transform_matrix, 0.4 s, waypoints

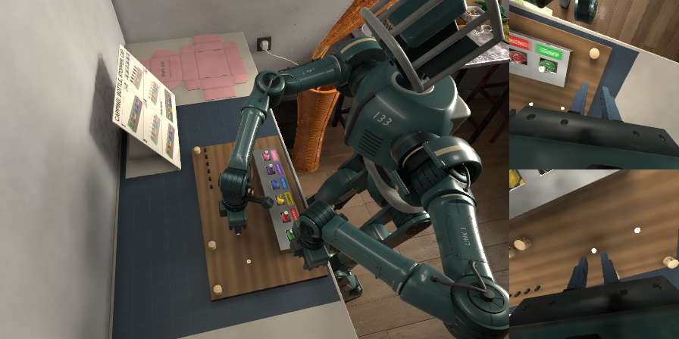R 497 103 70, 0 0 -100, 11 99 0, 24. L 348 260 106, 0 0 -100, -8 100 0, 24. Base. Camera 551 572 914, -14 -61 -78, -98 21 0
right matrix: -0.994 0.109 -0.002 0.497 0.109 0.994 0.000 0.103 0.002 0.000 -1.000 0.070; gripper: 0.024
left matrix: -0.997 -0.077 0.004 0.348 -0.077 0.997 -0.003 0.260 -0.004 -0.003 -1.000 0.106; gripper: 0.024
base: 0.000 0.000 0.000

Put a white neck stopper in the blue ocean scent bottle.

right matrix: -0.994 0.109 0.002 0.497 0.109 0.994 0.001 0.103 -0.001 0.002 -1.000 0.031
left matrix: -0.997 -0.077 0.004 0.348 -0.077 0.997 -0.004 0.261 -0.003 -0.004 -1.000 0.106
